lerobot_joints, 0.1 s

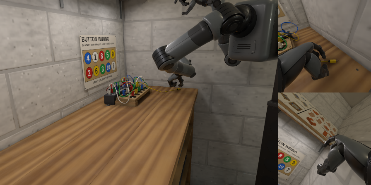R joints 45 -1 -23 128 4 -74 18, 532 59 1401, 68 46 -57, 47 33 82, 43, tips 17 6 119, 27 87 120, 6 44 75, -13 40 67. L joints 40 47 -74 107 12 -57 118, 557 35 894, 8 -46 -88, -93 -34 9, 8, tips 17 -29 107, 25 -64 109, 6 -44 75, -13 -40 67. Torso joints 745. Base. Camera -442 959 1226, 82 -50 -27, -53 -85 -2
{"right_j1.pos": 45.4, "right_j2.pos": -0.6, "right_j3.pos": -23.1, "right_j4.pos": 128.5, "right_j5.pos": 3.6, "right_j6.pos": -74.5, "right_j7.pos": 18.3, "right_grip.pos": 44, "right_thumb_x.pos": 16.9, "right_thumb_y.pos": 6.1, "right_thumb_z.pos": 119.2, "right_index_x.pos": 27.3, "right_index_y.pos": 86.6, "right_index_z.pos": 120.4, "right_middle_x.pos": 5.6, "right_middle_y.pos": 44.0, "right_middle_z.pos": 74.6, "right_ring_x.pos": -13.1, "right_ring_y.pos": 40.1, "right_ring_z.pos": 66.7, "left_j1.pos": 39.6, "left_j2.pos": 46.7, "left_j3.pos": -73.9, "left_j4.pos": 107.4, "left_j5.pos": 11.7, "left_j6.pos": -56.8, "left_j7.pos": 118.2, "left_grip.pos": 8, "left_thumb_x.pos": 16.9, "left_thumb_y.pos": -29.1, "left_thumb_z.pos": 107.4, "left_index_x.pos": 25.5, "left_index_y.pos": -63.6, "left_index_z.pos": 108.5, "left_middle_x.pos": 5.6, "left_middle_y.pos": -43.9, "left_middle_z.pos": 75.1, "left_ring_x.pos": -13.1, "left_ring_y.pos": -40.4, "left_ring_z.pos": 66.6, "t1.pos": 744.6, "forward.pos": 0.0, "left.pos": 0.0, "turn_left.pos": 0.0}

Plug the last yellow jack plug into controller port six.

{"right_j1.pos": 45.4, "right_j2.pos": -0.6, "right_j3.pos": -23.1, "right_j4.pos": 128.5, "right_j5.pos": 3.6, "right_j6.pos": -74.5, "right_j7.pos": 18.3, "right_grip.pos": 45, "right_thumb_x.pos": 16.6, "right_thumb_y.pos": 5.7, "right_thumb_z.pos": 119.1, "right_index_x.pos": 26.9, "right_index_y.pos": 86.5, "right_index_z.pos": 119.8, "right_middle_x.pos": 5.6, "right_middle_y.pos": 44.0, "right_middle_z.pos": 74.7, "right_ring_x.pos": -13.2, "right_ring_y.pos": 40.1, "right_ring_z.pos": 66.8, "left_j1.pos": 39.8, "left_j2.pos": 46.6, "left_j3.pos": -74.1, "left_j4.pos": 107.0, "left_j5.pos": 12.0, "left_j6.pos": -56.0, "left_j7.pos": 117.5, "left_grip.pos": 8, "left_thumb_x.pos": 16.8, "left_thumb_y.pos": -28.9, "left_thumb_z.pos": 107.5, "left_index_x.pos": 25.1, "left_index_y.pos": -63.7, "left_index_z.pos": 108.6, "left_middle_x.pos": 5.6, "left_middle_y.pos": -43.9, "left_middle_z.pos": 75.2, "left_ring_x.pos": -13.1, "left_ring_y.pos": -40.3, "left_ring_z.pos": 66.4, "t1.pos": 744.6, "forward.pos": 0.0, "left.pos": 0.0, "turn_left.pos": 0.0}
